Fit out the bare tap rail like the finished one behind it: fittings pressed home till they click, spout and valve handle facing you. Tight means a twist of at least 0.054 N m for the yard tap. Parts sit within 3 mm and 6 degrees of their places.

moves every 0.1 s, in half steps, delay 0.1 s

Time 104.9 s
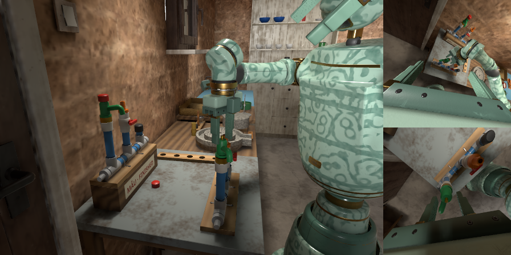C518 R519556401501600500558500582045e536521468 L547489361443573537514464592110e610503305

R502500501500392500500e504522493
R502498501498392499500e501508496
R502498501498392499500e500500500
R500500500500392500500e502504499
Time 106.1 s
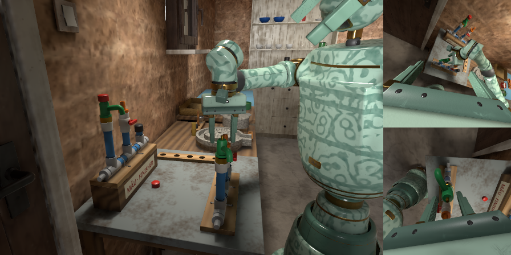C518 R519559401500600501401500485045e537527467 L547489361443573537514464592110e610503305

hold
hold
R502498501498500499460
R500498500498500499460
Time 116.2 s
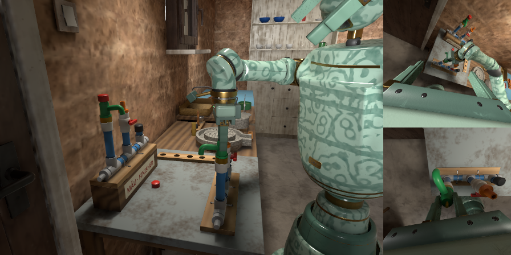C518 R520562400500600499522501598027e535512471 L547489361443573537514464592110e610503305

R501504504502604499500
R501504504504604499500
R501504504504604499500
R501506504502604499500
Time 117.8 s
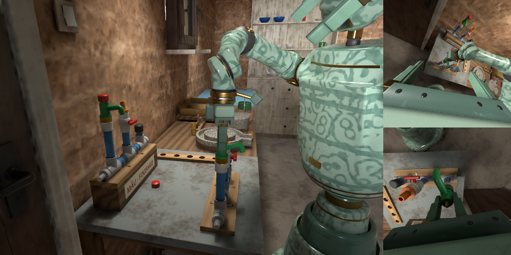C518 R519562401499600500480500402027e544488466 L547489362443573537514464592110e610503305

R504504501501530498500
hold
hold
R500500500500500500518
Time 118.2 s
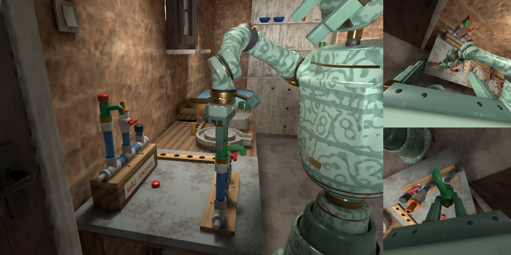C518 R519562401500600500461500408027e545487465 L547489362443573537514464592110e610503305

hold
R502498501
hold
R502496501500500500509
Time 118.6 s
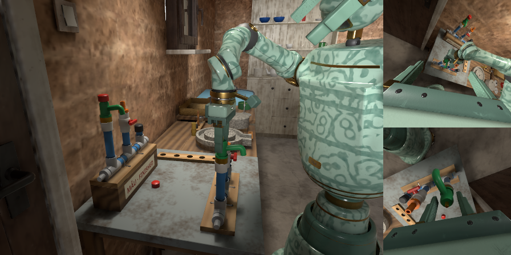C518 R519562401499600500461500408045e545487465 L547489362443573537514464592110e610503305

R502488501501500498500e498502508
R504478501501498498500e493506511
R502474501500484500500e486516515
R498470499500466500500e481526516
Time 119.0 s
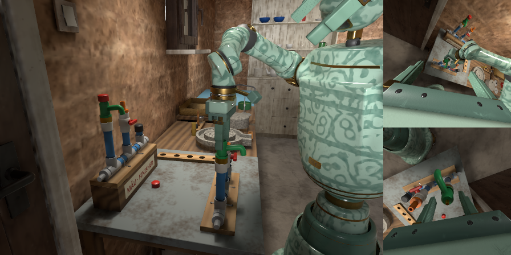C518 R520558401500600500466500406054e543489467 L547489361443573537514464592110e610503305

R494464498500446500500e485524508
R490460499500430500500e491518504
R488460499501418498500e495516496
R487464501501414498500
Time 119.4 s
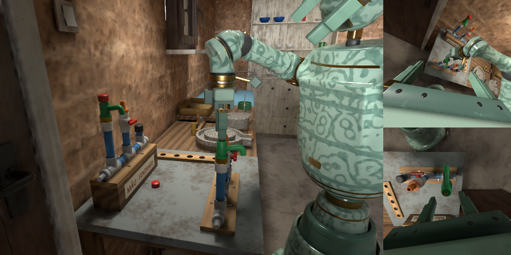C518 R517550400501600500516500401054e541493468 L547489361443573537514464592110e610503305

R487470503501414498500
R484476506501416496500
R483482510503414497500
R482488514505414497500
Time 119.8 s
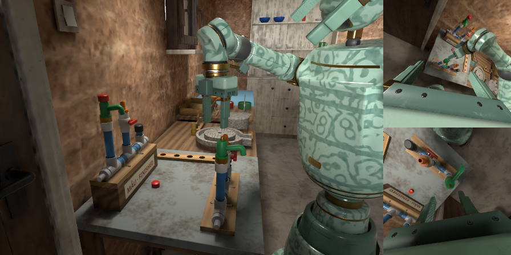C518 R514544402502600502574500432054e540497467 L547489362443573537514464592110e610503305

R480494519505416497500
R479500523507416496500
R478506527509418498500
R478512527508418500500
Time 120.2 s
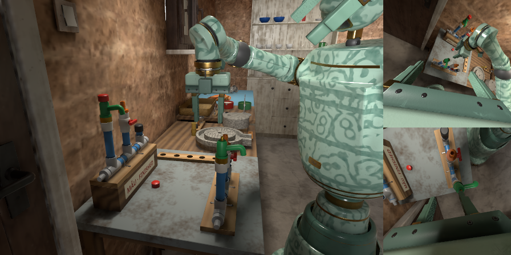C518 R509544406501600509599500490054e539502466 L547489362443573537514464592110e610503305

R476520533512420501500
R473526536513422504500e488524522
R471534538513424506500
R470538540512428508500
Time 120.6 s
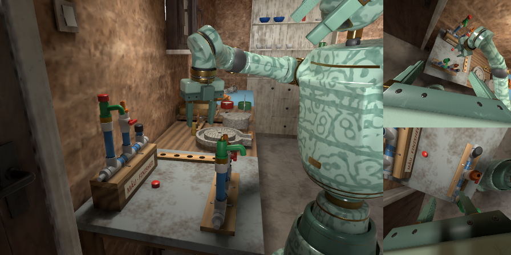C518 R503550414491598516588500548054e536508470 L547489361443573537514464592110e610503305

R470544541514432510500
R469550543513434512500
R469554543512438516500
R469558543510442517500
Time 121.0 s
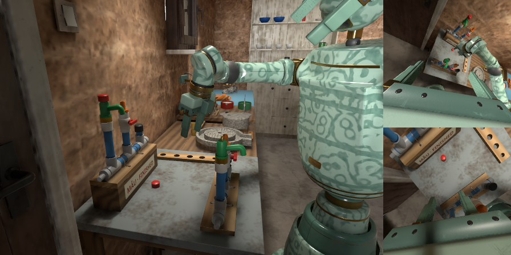C518 R496561423473595517553500585054e532522481 L547489361443573537514463592110e610503305

R467562543509446519500
R467564543509450521500e509592565
R468566541506454522500e519596565
R468566541504458524500e526584570
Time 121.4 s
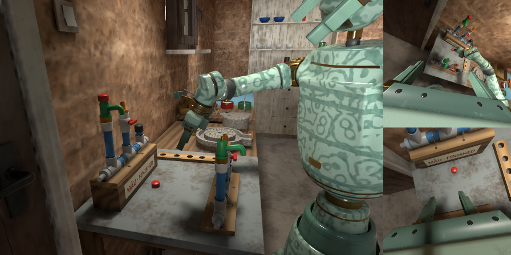C518 R488575432454588508517500599054e534542495 L547489361443573537514464592110e610503305

R467568543501462527500e531566577
R468570541500466529500
R468572541498468529500
R467572539496472528500
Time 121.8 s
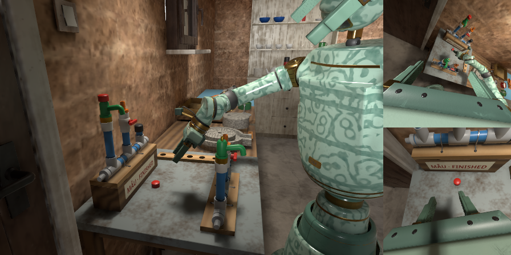C518 R481591441437577494490500600054e541554512 L547489362443573537514464592110e610503305

R467574537496476530500
R468572535493478531500
R471562531492484529500
R475554524493490525500
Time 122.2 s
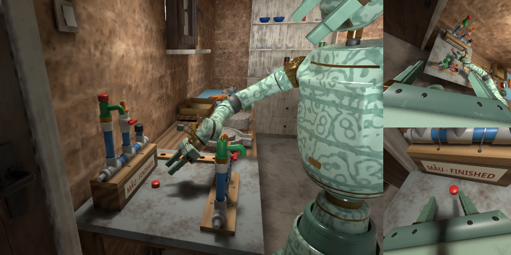C518 R474606449423561480474500597054e549560523 L547489362443573537514464592110e610503305

R484536514495494517500
R490520508497498510500
R493508504498500506500
R498502501
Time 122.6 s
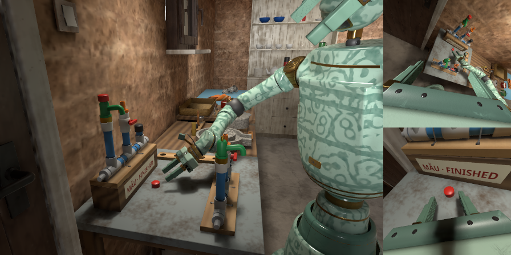C518 R471612451419553476472500596054e551563524 L547489362443573537514464592110e610503305

hold
hold
hold
R486508498
R472520496
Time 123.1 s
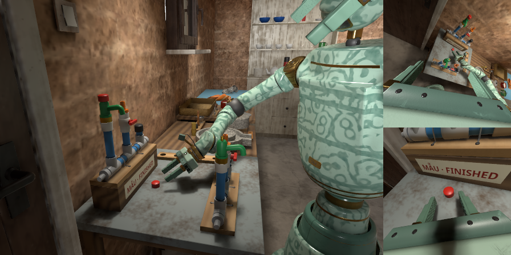C518 R470612451419553476472500596054e551563523 L547489362443573537514464592110e610503305

R463528492498500499500
R461530491
R469524493
R479516494
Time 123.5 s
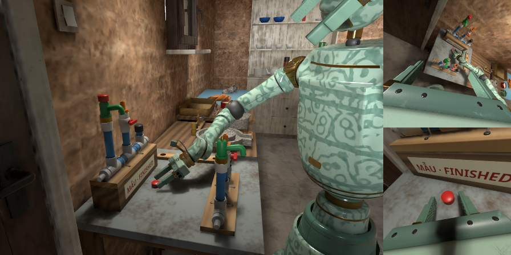C518 R462619449419553476472501596054e549564515 L547489362443573537513464592110e610503305

R490508497
hold
R498500499
hold
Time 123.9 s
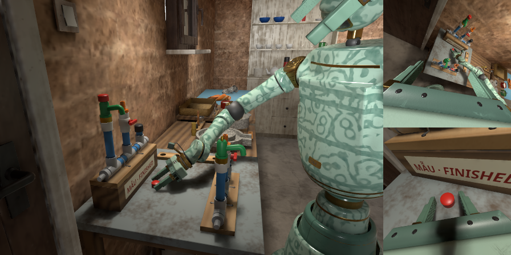C518 R460619449419553476472501596054e548564514 L547489362443573537514464592110e610503305

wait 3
R502500501500500500460
R502500501500500500460
R500498500500500500460
R500498500500500500490
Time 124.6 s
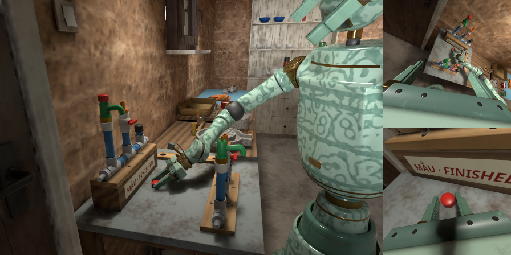C518 R460619449419553476472501596030e548564514 L547489362443573537514464592110e610503305

R500498500500500500490
R502500501500500500490
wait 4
R502486499500498500500
R507470496500496500500
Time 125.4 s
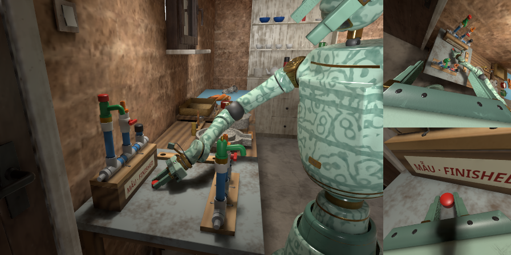C518 R461619448419553476472501596030e548564514 L547489362443573537514464592110e610503305

R522450489499492502500
R534436480499488502500
R543422472499482502500
R549410466499480502500
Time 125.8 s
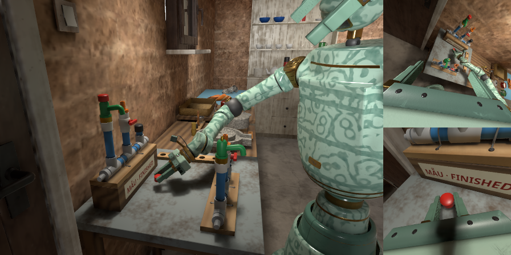C518 R466608445420552470465500593030e547559522 L547489362443573537514464592110e610503305

R550404462500480500500
R548406461498478499500
R549404459498478501500
R549404457499478502500
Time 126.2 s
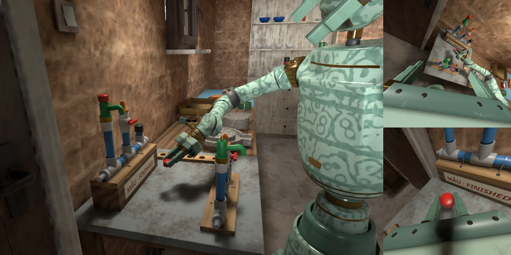C518 R477587437426552457450501587030e545549527 L547489362443573537514464592110e610503305

R548406455500478500500
R548406453500478500500
R551408450500478500500
R552414446498478499500
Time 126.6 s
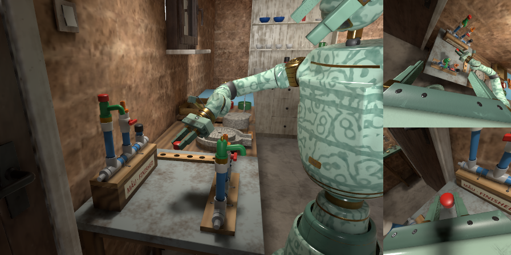C518 R488567427433551446437500577030e541539527 L547489362443573537514464592110e610503305

R558420441501478498500
R563428436501478498500
R569442430501478498500
R576460428501480498500
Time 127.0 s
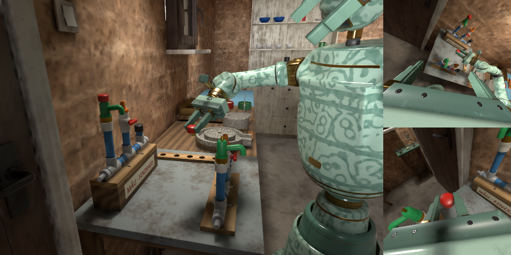C518 R501550414444552436425500566030e536530519 L547489362443573537514464592110e610503305

R572480435501482498500
R564496447501486498500
R545506465500490500500
R526508480500494500500
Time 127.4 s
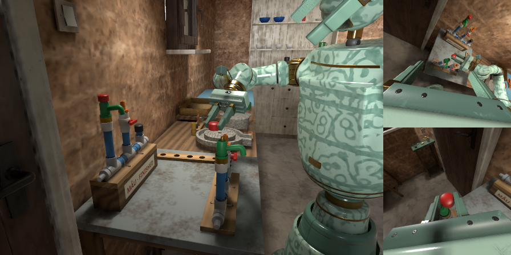C518 R516547401453553430417501556030e533529510 L547489361443573537513464592110e610503305

R513506491
hold
hold
hold
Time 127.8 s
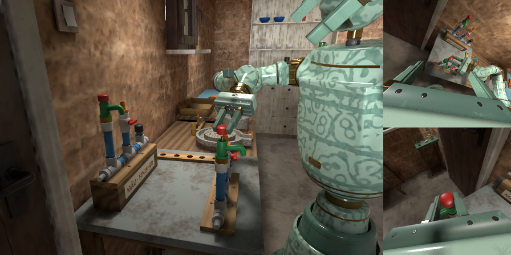C518 R518549399454553429416501555030e533530509 L547489362443573537514464592110e610503305

hold
R502502501
R502508501500502500500
R500512500
R500514500
R502516501
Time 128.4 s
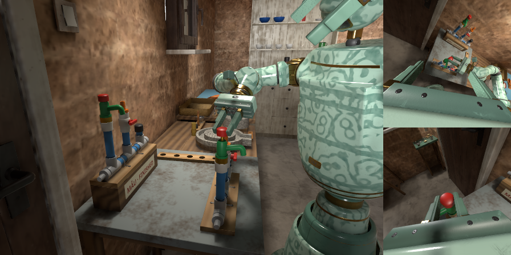C518 R518551399453553429417501556030e533532508 L547489362443573537514464592110e610503305

R502516501
R502516501
R500514500
R499520502
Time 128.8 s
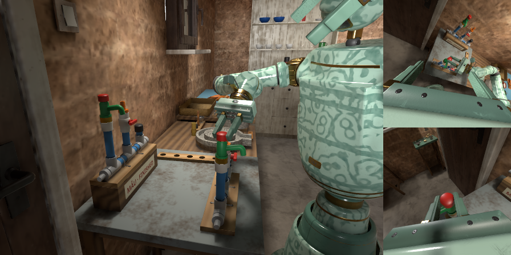C518 R518553399453552429417501556030e534534509 L547489362443573537514464592110e610503305

R499526502
R500526500
R500530500
hold
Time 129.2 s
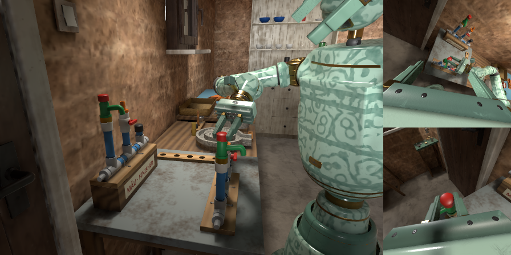C518 R518553399452551428417500556030e534535509 L547489362443573537514464592110e610503305

R500532500
hold
R501534502
R501526502
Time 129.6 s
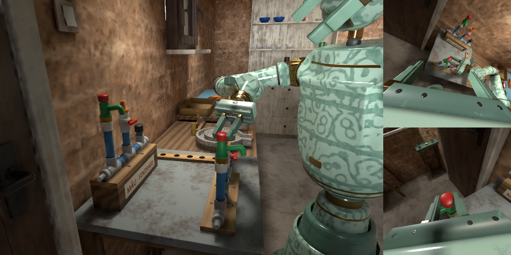C518 R518553399452550428417500556030e534535509 L547489362443573537514464592110e610503305

R500516500
R500512500
R502510501
hold
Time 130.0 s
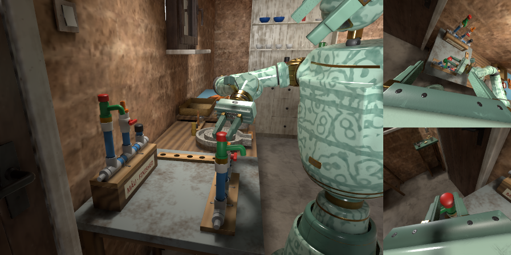C518 R518553399453552429417500556030e534534509 L547489362443573537514464592110e610503305

hold
R501508502
R501502502
R502500501
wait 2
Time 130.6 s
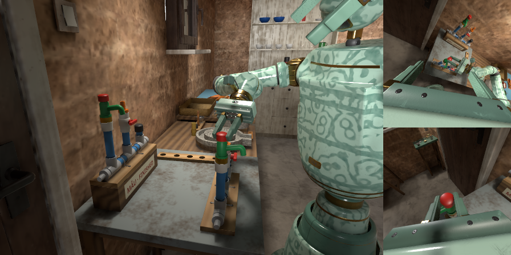C518 R518553399453553429417500556030e534533509 L547489362443573537514464592110e610503305

R502498501
hold
R501496502
hold
hold
R502498501500500500500
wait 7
R502498501500500500524
hold
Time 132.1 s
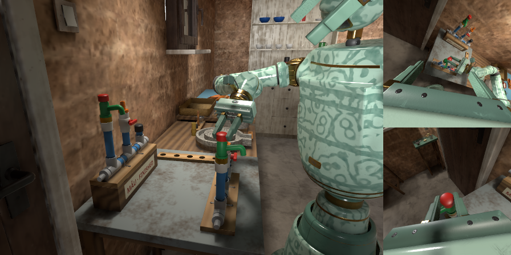C518 R518553399453553429417500556031e533533508 L547489362443573537514464592110e610503305

hold
hold
hold
R503490505
R506474510
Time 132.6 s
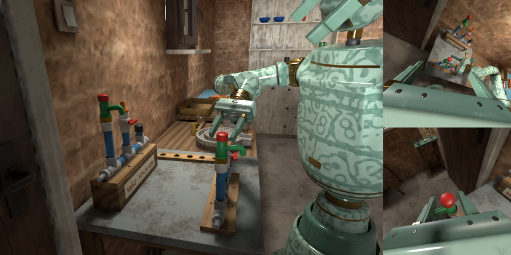C518 R519553399453553429417501555054e533532509 L547489362443573537514464592110e610503305

R506458522
R507448541
R508444562
R504444582500502500500
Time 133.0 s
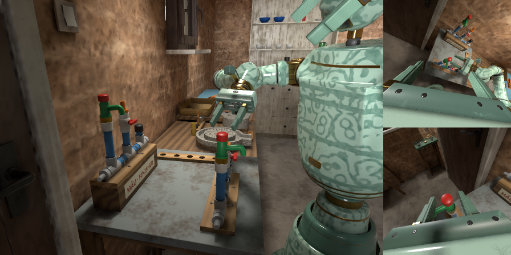C518 R520543406453553429417500556054e534525517 L547489361443573537514463592110e610503305

R503452588
R501464581
R502476561
R501486540
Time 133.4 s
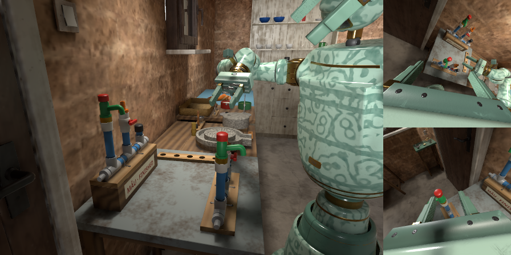C518 R520534424452553430417500556054e541519534 L547489362443573537514464592110e610503305

R500490521
hold
hold
hold
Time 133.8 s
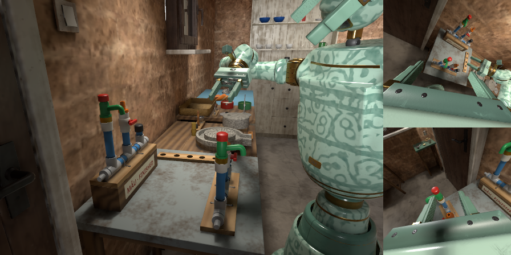C518 R521533428453553430417500556054e543518537 L547489362443573537514464592110e610503305

hold
hold
R501500502
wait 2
R500500500
hold
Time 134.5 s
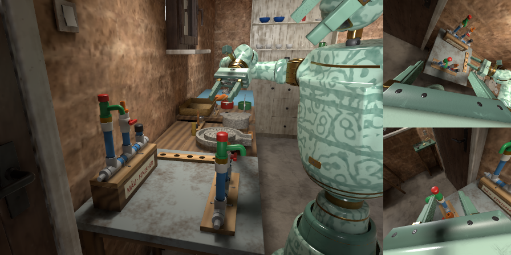C518 R521533428453553430417500556054e543519537 L547489362443573537514464592110e610503305

hold
hold
hold
hold
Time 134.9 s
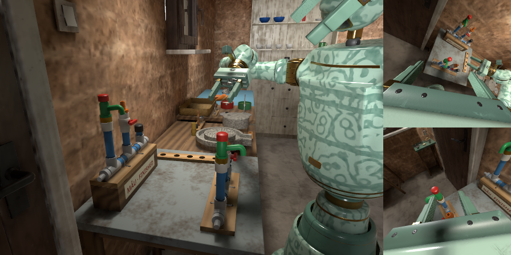C518 R521533428453553430417500556054e543519537 L547489362443573537514464592110e610503305

hold
hold
hold
hold
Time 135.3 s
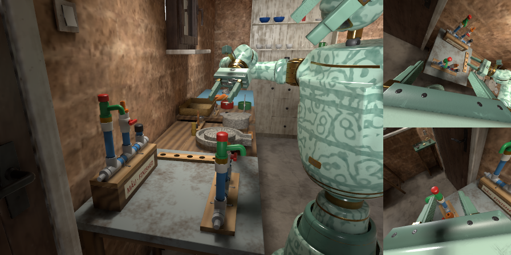C518 R521533428453553430417500556054e543519537 L547489362443573537514464592110e610503305

done
